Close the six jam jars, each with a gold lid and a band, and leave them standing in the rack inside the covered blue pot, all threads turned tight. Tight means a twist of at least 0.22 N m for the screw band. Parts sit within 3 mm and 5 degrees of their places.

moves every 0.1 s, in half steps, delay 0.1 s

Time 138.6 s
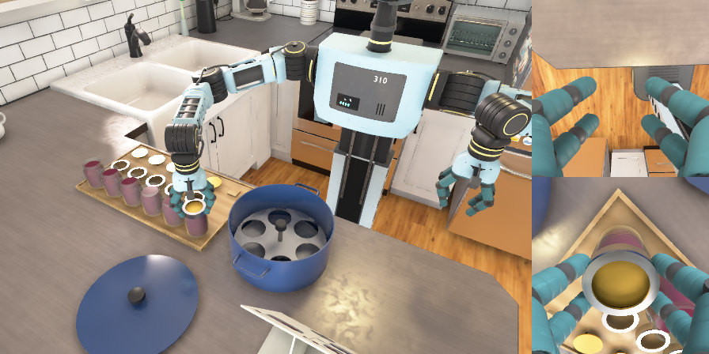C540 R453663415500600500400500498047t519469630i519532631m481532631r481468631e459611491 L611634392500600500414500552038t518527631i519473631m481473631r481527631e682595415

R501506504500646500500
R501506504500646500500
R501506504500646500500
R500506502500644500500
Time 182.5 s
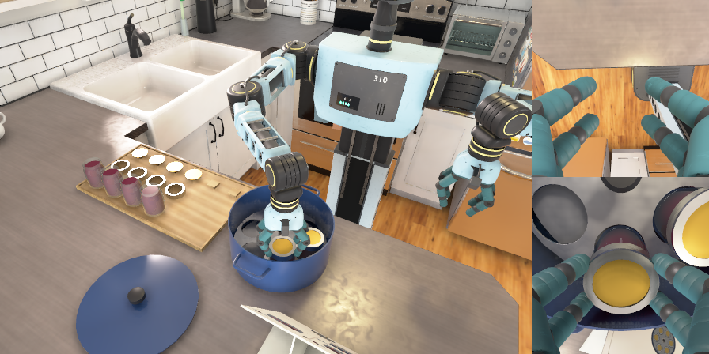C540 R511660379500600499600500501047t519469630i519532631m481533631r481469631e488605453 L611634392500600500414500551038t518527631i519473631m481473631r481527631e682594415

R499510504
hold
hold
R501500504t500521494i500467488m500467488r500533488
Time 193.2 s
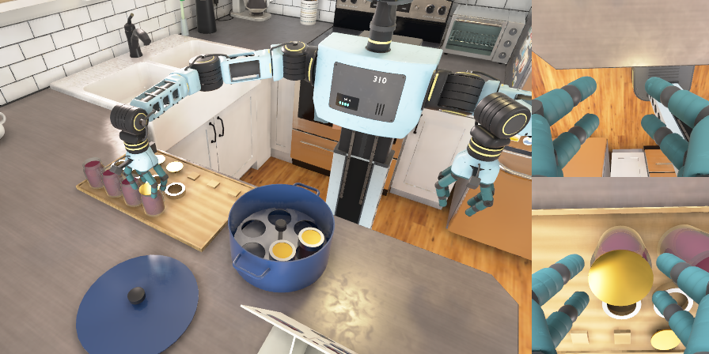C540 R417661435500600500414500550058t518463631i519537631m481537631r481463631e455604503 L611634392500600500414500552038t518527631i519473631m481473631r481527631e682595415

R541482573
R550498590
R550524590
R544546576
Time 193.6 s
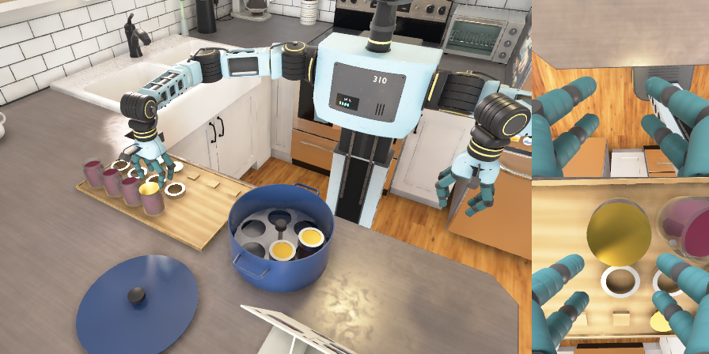C540 R423658446499600500414499550058t518463631i519537631m481537631r481463631e455603519 L611634392500600500414500551038t518527631i519473631m481473631r481527631e682595415

R530554552
R521548531
R511532517
hold
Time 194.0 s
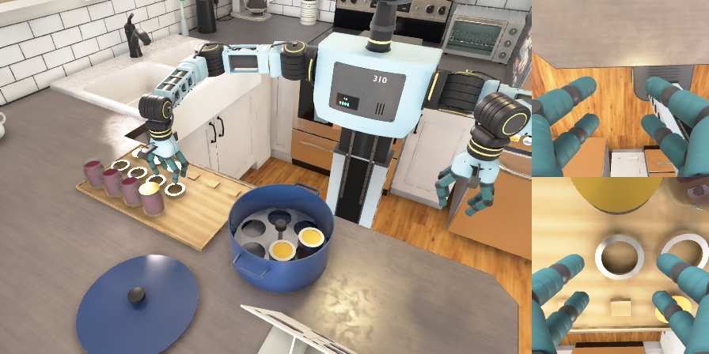C540 R427666454499600500413499550058t518463631i519537631m481537631r481463631e456603525 L611634392500600500414500552038t518527631i519473631m481473631r481527631e682595415

hold
hold
hold
hold
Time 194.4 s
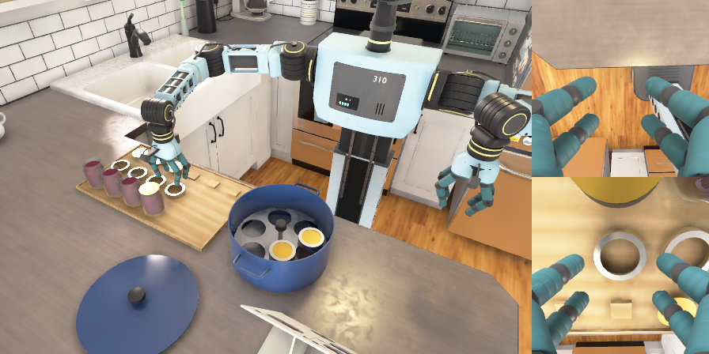C540 R428668455500600500413500550058t518463631i519537631m481537631r481463631e456603526 L611634392500600500414500552038t518527631i519473631m481473631r481527631e682595415

R502516502
R502536502
R502558502
R502570502
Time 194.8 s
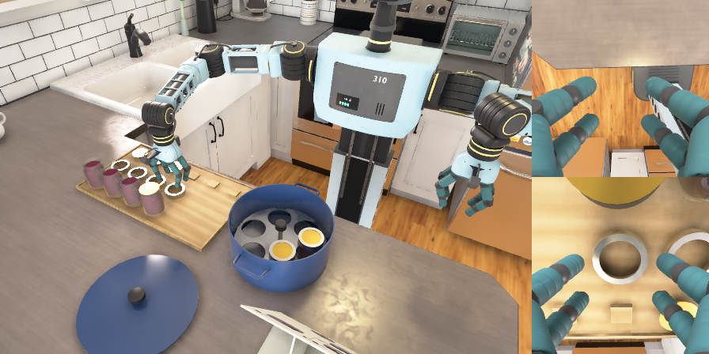C540 R428673455500600500414500550058t518463631i519537631m481537631r481463631e456604525 L611634392500600500414500552038t518527631i519473631m481473631r481527631e682595415

R503566504
R503552504
R502530502
R502514502
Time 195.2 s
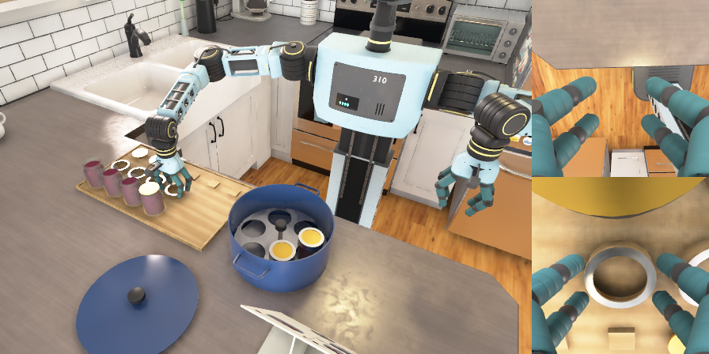C540 R428682455500600500414500550058t518463631i519537631m481537631r481463631e456606524 L611634392500600500414500552038t518527631i519473631m481473631r481527631e682595415

hold
Rt500505500i500495500m500495500r500505500
hold
Rt500505500i500495500m500495500r500505500
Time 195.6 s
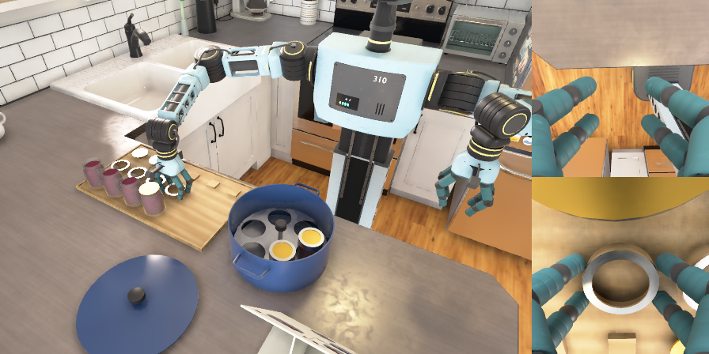C540 R428683455500600500413500550053t518466631i519535631m481535631r481465631e456607523 L611634392500600500414500552038t518527631i519473631m481473631r481527631e682595415

Rt500501500i500498500m500498500r500501500
Rt500506499i500490499m500489498r500510499
Rt500512497i500480496m500480495r500519496
Rt500516496i500475494m500475494r500525494
hold
Ri500477494
hold
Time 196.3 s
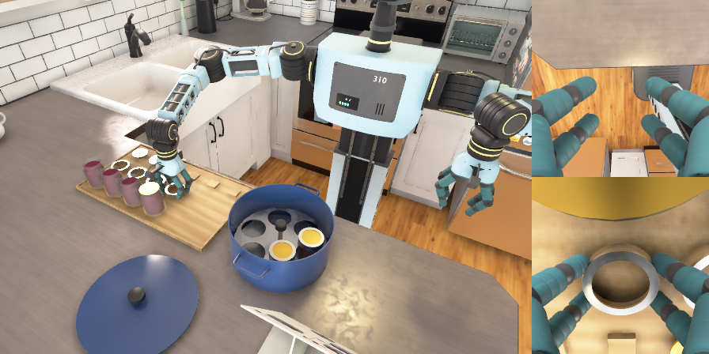C540 R428683455500600500413500550048t519468630i519532631m481533631r481468631e456607523 L611634392500600500414500552038t518527631i519473631m481473631r481527631e682595415

hold
R500482502
R500462502
R500432500500492500500
R502410498500480500500
R499394494500448500500
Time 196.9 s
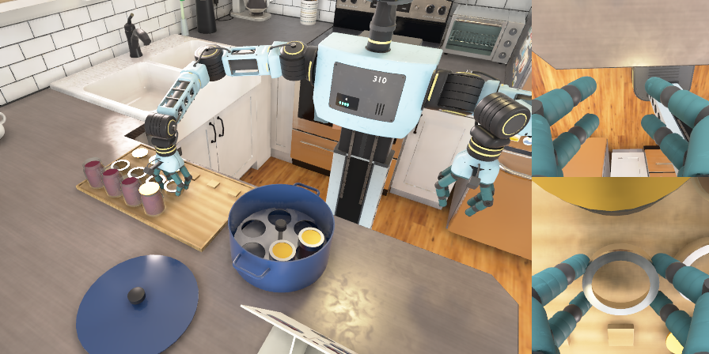C540 R428676455500600500412500548048t519468630i519532631m481533631r481468631e456605525 L611634392500600500414500552038t518527631i519473631m481473631r481527631e682595415

R494390487500416500500e495476491
R480410465500392500500
R467434440502382500500
R457464419502382500500
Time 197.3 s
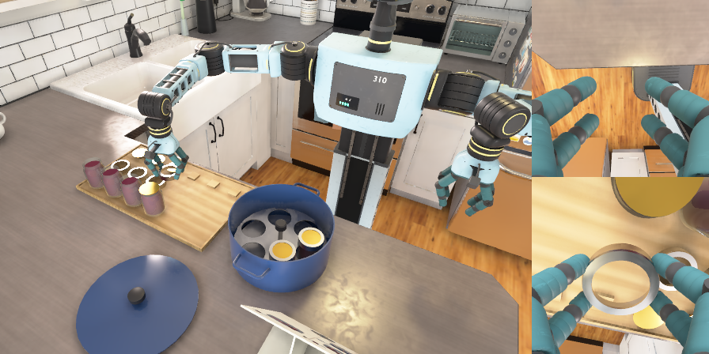C540 R426661453499600499401500513048t519468630i519532631m481533631r481468631e456602524 L611634392500600500414500552038t518527631i519473631m481473631r481527631e682595415

R454484410500388500500
R460496423500408500500
R471502444498430502500
R485502468498458502500
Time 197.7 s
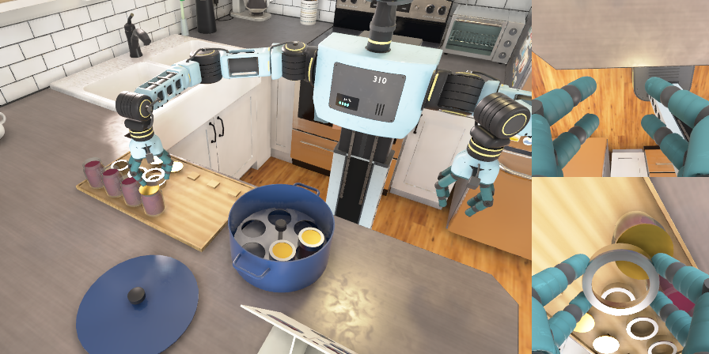C540 R419657439501600500412501452048t519468630i519532631m481533631r481468631e455602507 L610634392500600500414500552038t518527631i519473631m481473631r481527631e682595415

hold
hold
R500500500500498502500
hold
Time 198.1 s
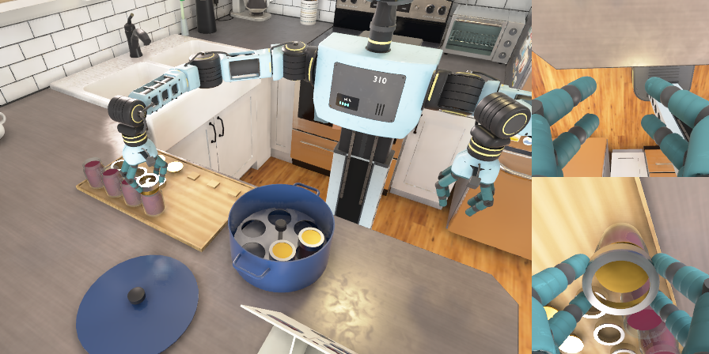C540 R417657435500600500423500436048t519468630i519532631m481533631r481468631e455603502 L611634392500600500414500551038t518527631i519473631m481473631r481527631e682595415

hold
R502502502500496502500
R502510502498486502500
R502518502500478500500
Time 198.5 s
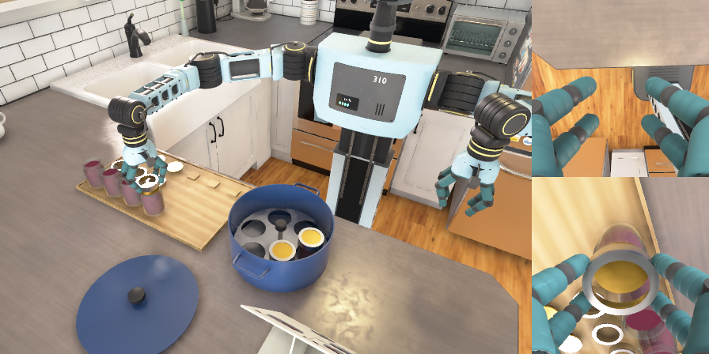C540 R417657435500600500423500436048t519468630i519532631m481533631r481468631e455603502 L611634392500600500414500552038t518527631i519473631m481473631r481527631e682595415

R500522502500472500500
R502524502500476500500
R502522502
R502518502500518500500
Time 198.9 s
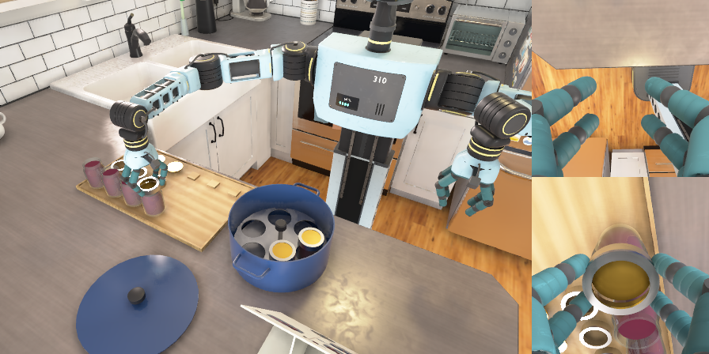C540 R417661435500600500433500425048t519468630i519532631m481533631r481468631e455604502 L611634392500600500414500551038t518527631i519473631m481473631r481527631e682595415

R501514504500566500500
R502512502500608500500
R500510502500632500500
R500508502498642500500
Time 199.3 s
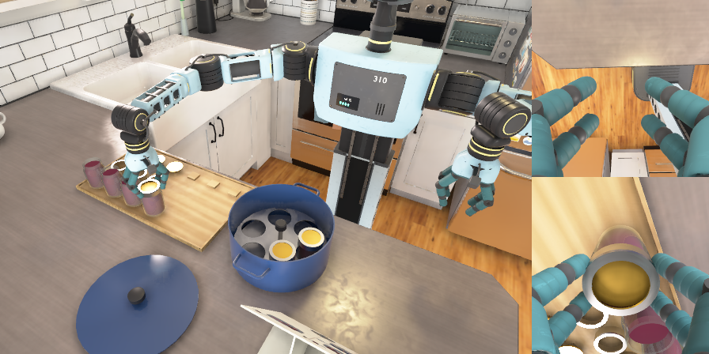C540 R417663435499600500411499454047t519469630i519532631m481533631r481468631e455605501 L611634392500600500414500552038t518527631i519473631m481473631r481527631e682595415

R500508502498644500500
R501506504498646498500
R501506504500646498500
R501508504500646498500
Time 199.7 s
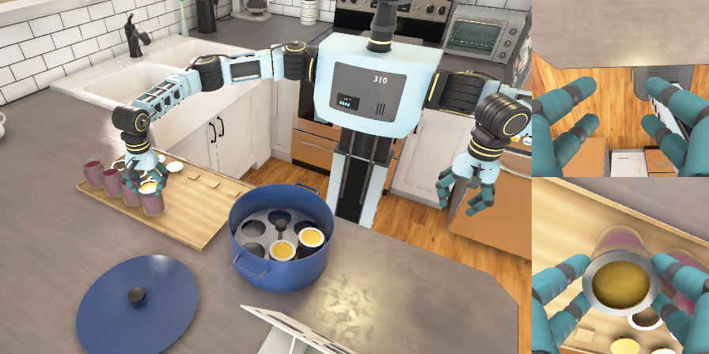C540 R417663435499600500405500533047t519469630i519532631m481533631r481468631e455605501 L611634392500600500414500552038t518527631i519473631m481473631r481527631e682595415

R501506504500646500500
R501506504500646500500
R501506504498646500500
R500506502498646500500
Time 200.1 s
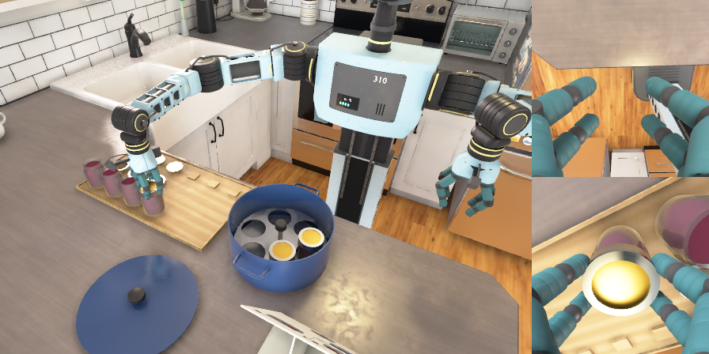C540 R417663435500600500459500591048t519469630i519532631m481532631r481468631e456606501 L611634392500600500414500551038t518527631i519473631m481473631r481527631e682595415

R500506502498644500500
R500506502500644500500
R500506502500646500500
R500506502500646500500
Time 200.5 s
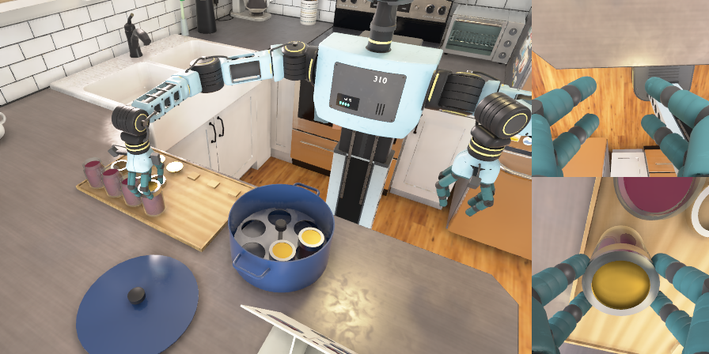C540 R417663435499600500529500596047t519469630i519532631m481532631r481468631e456606501 L611634392500600500414500552038t518527631i519473631m481473631r481527631e682595415

R500506502498646500500
R500506502498646500500
R500508502498646500500
R500506502500646500500
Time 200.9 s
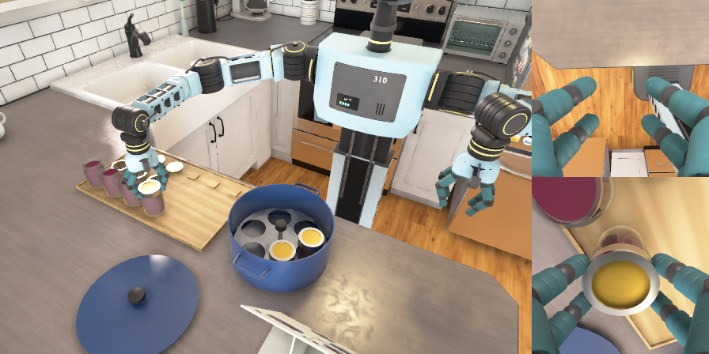C540 R417663435499600500594501535047t519469630i519532631m481532631r481468631e456607501 L611634392500600500414500552038t518527631i519473631m481473631r481527631e682595415

R500506502500646500500
R500506502500646500500
R500508502500646500500
R500508502500644500500
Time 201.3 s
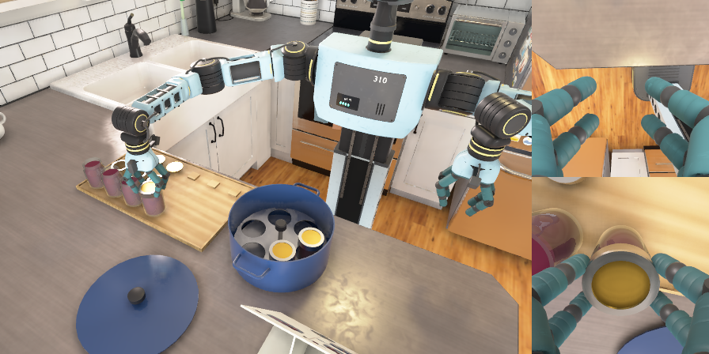C540 R417664435499600500589500455047t519469630i519532631m481532631r481468631e456608501 L611634392500600500414500552038t518527631i519473631m481473631r481527631e682595415

R500506502500644500500t499513498i501477494m501477494r501523494
R500506502500646500500
R500506502500646500500
R500506502498622500500i501477494m501477495r501523494
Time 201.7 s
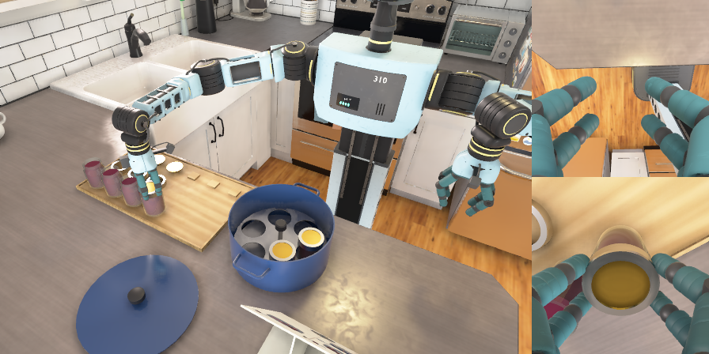C540 R417664435499600500529500404048t519468630i519532631m481532631r481468631e456609501 L611634392500600500414500552038t518527631i519473631m481473631r481527631e682595415

R500506502498578500500i501477494m501477495r501523494
Ri501477494m501477495r501523494
Ri501477494m501477495r501523494
Ri501477494m501477494r501523494
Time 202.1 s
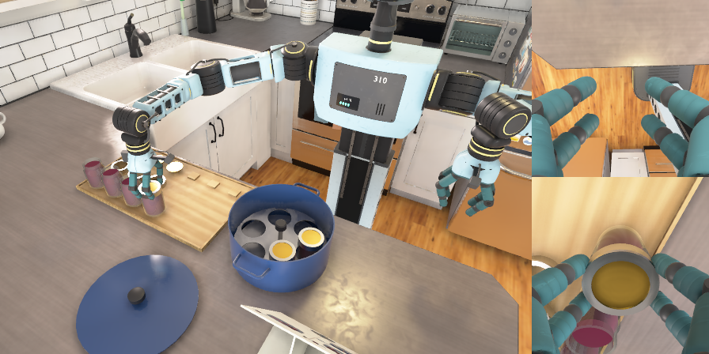C540 R417664435499600500486499401048t519468630i519532631m481532631r481468631e456609501 L611634392500600500414500552038t518527631i519473631m481473631r481527631e682595415

Ri501477494m501477494r501523494
R500500502t500510498i501483496m501482496r501517496
R500496502t500503499i500494499m500494499r500506499
R500494502500498498500t500499500i500501500m500501500r500499500
R500494502500486498500t500497500i500503500m500503500r500497500
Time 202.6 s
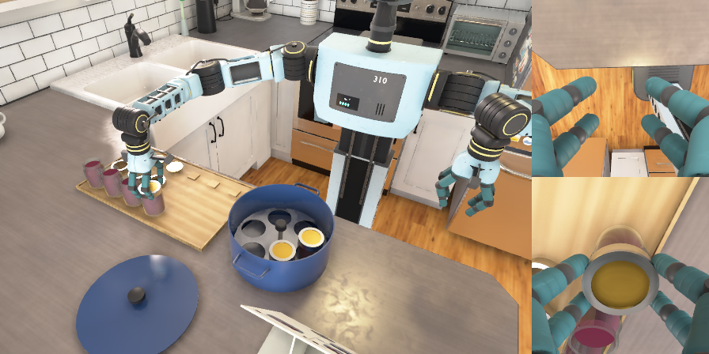C540 R417664435499600500485500401050t519467630i519533631m481533631r481467631e456609501 L611634392500600500414500552038t518527631i519473631m481473631r481527631e682595415

R500496502500464500500t500495500i500505500m500505500r500496500
R502496502500424500500t500493500i500507500m500507500r500494500
R503498504500388500500i500505500m500505500r500494500
R503498504500362500500t500497501r500496500
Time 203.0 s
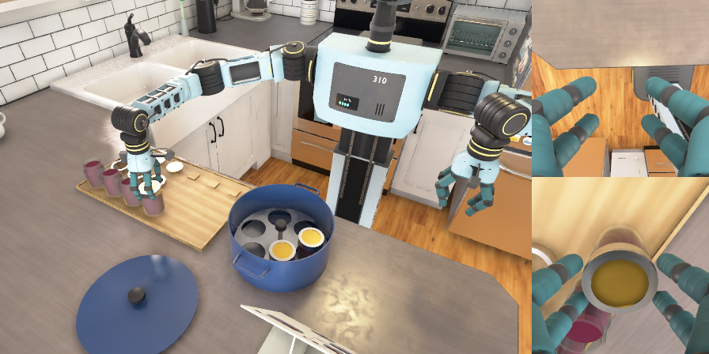C540 R417663435500600500520500402063t519460630i519539631m481539631r481461631e456608501 L611634392500600500414500551038t518527631i519473631m481473631r481527631e682595415

R500500502500352502500t500500501r500499500
R500498502500346502500
R502498502500346502500
R502498502500346500500
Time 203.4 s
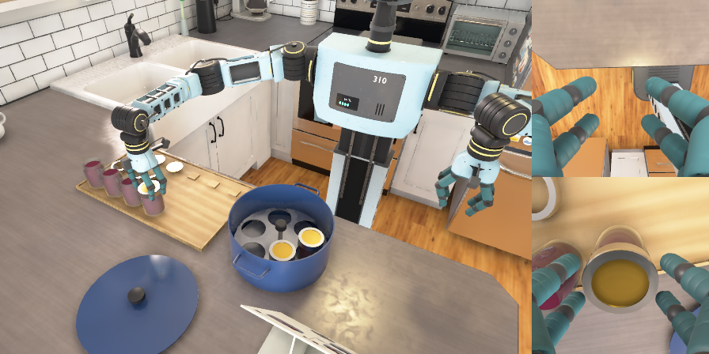C540 R417663435500600500581500442064t519460631i519540631m481540631r481460631e456608502 L611634392500600500414500551038t518527631i519473631m481473631r481527631e682595415

R502500502500346500500
R502500502500346502500
R502498502500344502500
R500498502500344502500
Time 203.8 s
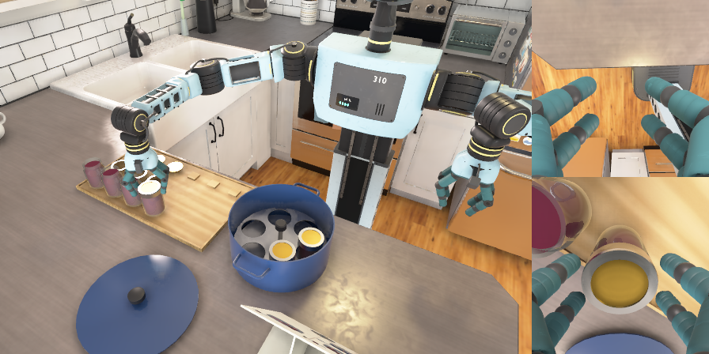C540 R417663435500600500593500536064t519460631i519540631m481540631r481460631e456608502 L611634392500600500414500552038t518527631i519473631m481473631r481527631e682595415

R500498502500344500500
R502498502500346500500
R502498502500346500500
R502498502500346502500
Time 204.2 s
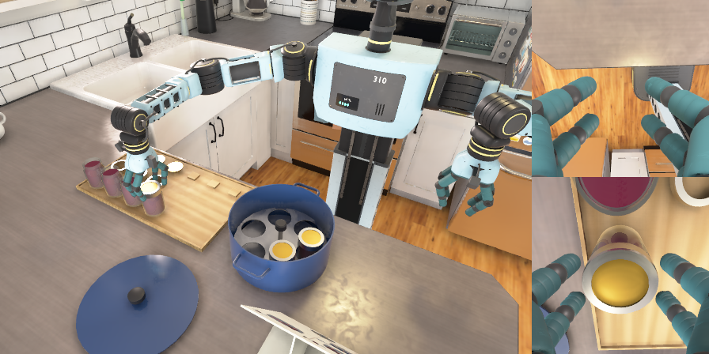C540 R417663435500600500542500591064t519460631i519540631m481540631r481460631e456608501 L611634392500600500414500552038t518527631i519473631m481473631r481527631e682595415

R502500502500346502500
R502500502500346500500
R500498502500346500500
R500498502500344500500
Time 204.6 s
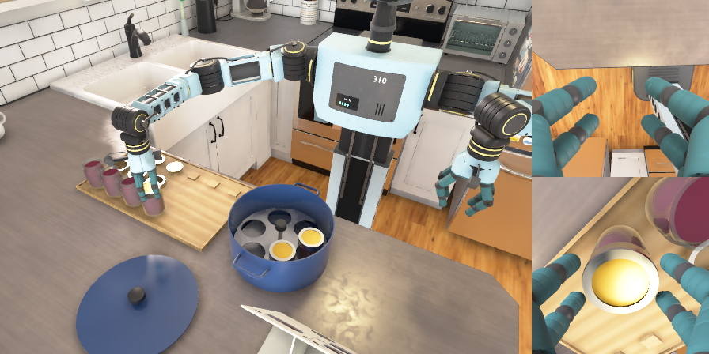C540 R417663435500600500448500585064t519460631i519540631m481540631r481460631e456607501 L611634392500600500414500552038t518527631i519473631m481473631r481527631e682595415

R500498502500352500500t500505500i500495500m500495500r500505500
R502498502500394500500
R502498502500442500500i500495500m500495500r500505500
Rt500505500i500495500m500495500r500505500
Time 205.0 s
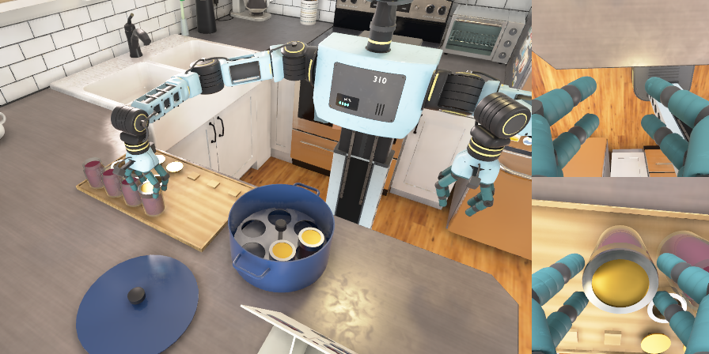C540 R417663435500600500406500535055t519465631i519536631m481536631r481464631e456607501 L611634392500600500414500552038t518527631i519473631m481473631r481527631e682595415

Rt500505500i500495500m500495500r500505500
Rt500505500i500495500m500499500r500505500
Rt500505499i500492499m500492499r500508499
Rt500516496i500475494m500475494r500524494
Rt500527491i500460485m500459485r500539485
Rt500530489i500456481m500456481r500543481
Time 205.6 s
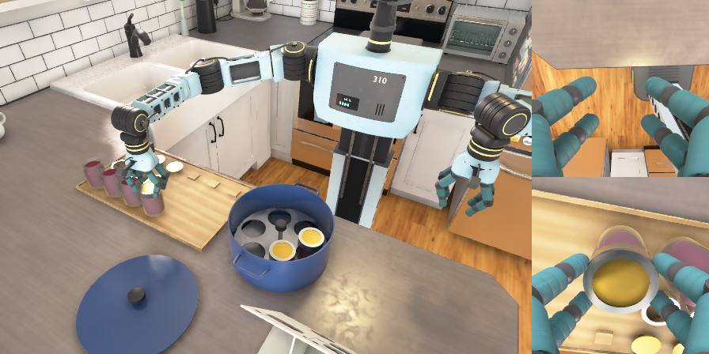C540 R417663435500600500405500532049t519468631i519533631m481533631r481468631e456607501 L611634392500600500414500552038t518527631i519473631m481473631r481527631e682595415

hold
Rt499528490r500541482
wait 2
R502502502498524500500
R502508502498568500500
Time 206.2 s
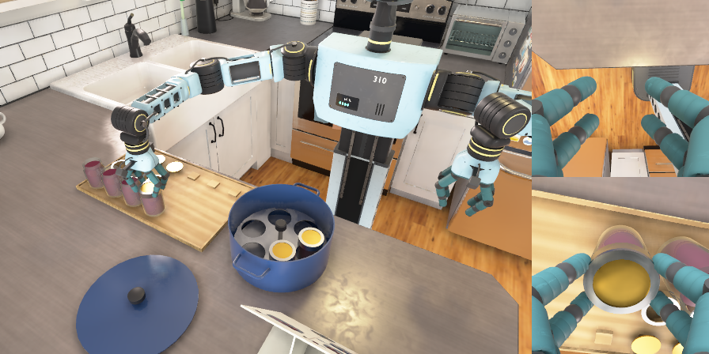C540 R417663435500600500406499535047t519469630i519533631m481533631r481469631e456607501 L611634392500600500414500552038t518527631i519473631m481473631r481527631e682595415

R503514504498610500500
R501518504500634498500
R501520504500644498500
R501520504500648498500
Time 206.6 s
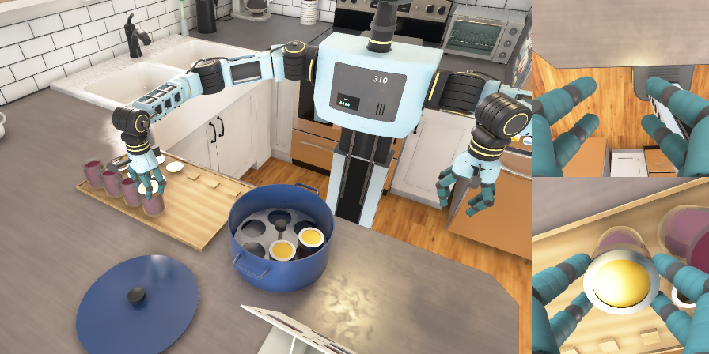C540 R417664435499600500448500586047t519469630i519533631m481533631r481469631e456608501 L611634392500600500414500551038t518527631i519473631m481473631r481527631e682595415

R500522502500648498500
R500524502500648498500
R500524502500648498500
R500524502500648500500
